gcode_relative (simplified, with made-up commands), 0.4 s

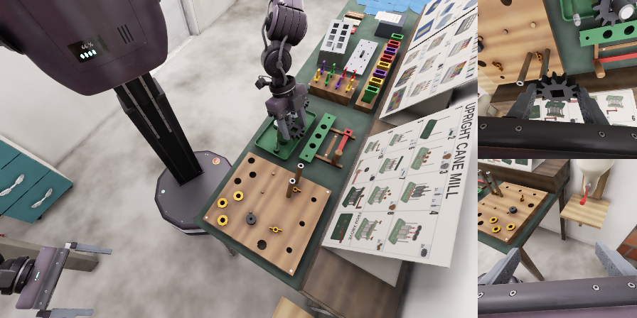R 462 -283 213, 47 67 -57, 82 -57 0, 110. L 383 341 211, 45 6 -89, -13 99 0, 59. Base. Camera 680 18 766, -47 20 -86, 53 84 -9

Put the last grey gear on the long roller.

T2 G91 G1 X-25.9 Y23.8 Z6.2 A0.0 B0.0 C-16.5 S47.5
